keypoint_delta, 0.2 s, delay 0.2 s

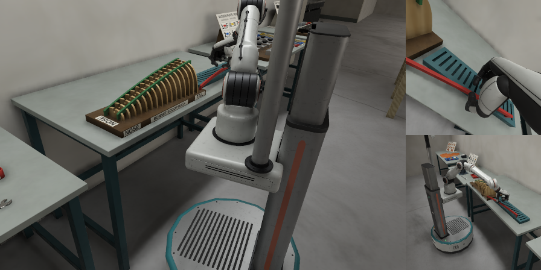R 132 494 1612, 1 100 2, -87 0 50, 12, tips 25 43 155, 25 91 157, 9 62 105, -14 57 93, -30 56 85. Base. Camera 1381, 3 51 86, 100 -6 0

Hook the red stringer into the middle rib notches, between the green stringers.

R499513500497500501504501496t500500500i500499500m500501500r500500500l500500500
